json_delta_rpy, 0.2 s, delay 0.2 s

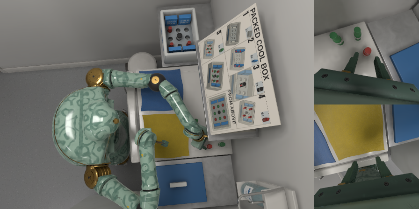R 377 -89 152, 0 0 -100, 0 -100 0, 50. L 689 -113 79, 46 -30 -83, -54 -84 0, 44. Base. Camera 423 -138 1277, 1 21 -98, 100 -5 0

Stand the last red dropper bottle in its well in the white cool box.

{"left": {"position": {"x": 7.7, "y": -5.7, "z": -6.7}}}
